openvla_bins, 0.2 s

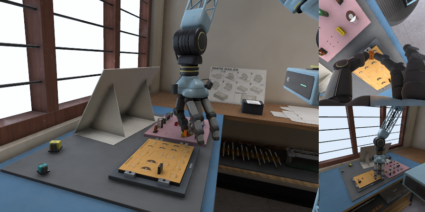R 97 74 714, 1 98 21, 51 18 -84, 11, tips 0 -19 175, 30 95 176, 0 15 177, -30 95 176. Base. Camera 330, 6 -97 -23

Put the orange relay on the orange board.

128 128 128 128 128 128 0 128 128 128 128 128 128 128 128 128 128 128 128 128 128 128
